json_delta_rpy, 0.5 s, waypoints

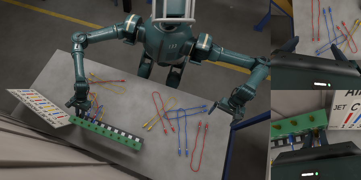R 631 -321 957, 57 -2 -82, -1 -100 1, 24. L 376 427 1037, 35 -5 -93, -19 -98 -1, 110. Base. Camera 744 116 1935, -36 -18 -91, -37 93 -3

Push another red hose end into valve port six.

{"right": {"position": {"x": -13.9, "y": 1.5, "z": 11.2}, "grip": 0.25}, "left": {"position": {"x": -0.2, "y": 0.1, "z": 0.1}}, "base": {"forward": 0.1, "left": 0.0, "turn_left": 0.0}}
